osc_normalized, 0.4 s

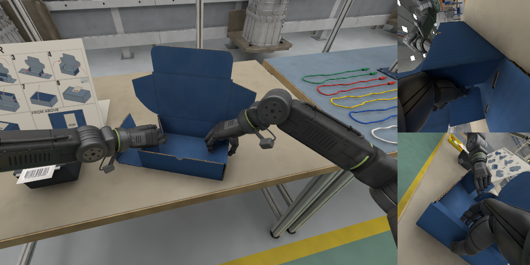R 484 -64 48, 1 6 -100, 20 98 6, 41, tips 13 12 105, 18 66 106, 3 67 105, -10 65 102, -24 64 92. L 547 130 39, 78 -21 -58, 15 98 -16, 0, tips 14 -52 100, 13 -60 105, 5 -39 54, -9 -36 47, -18 -35 42. Base. Head 0 45. Camera 133 0 472, 71 0 -70, 0 -100 0

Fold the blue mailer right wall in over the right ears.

[0.000, -0.028, -0.054, -0.125, 0.024, 0.002, 0.33, 0.001, 0.030, 0.000, 0.001, -0.032, -0.005, 0.000, -0.029, -0.007, 0.001, -0.006, 0.000, -0.001, -0.031, 0.000, 0.000, 0.000, 0.000, 0.000, 0.000, 0.000, 1.00, 0.000, 0.000, 0.000, 0.000, 0.000, 0.000, 0.000, 0.000, 0.000, 0.000, 0.000, 0.000, 0.000, 0.000, 0.000, 0.000, 0.000, 0.000, 0.000, 0.000]
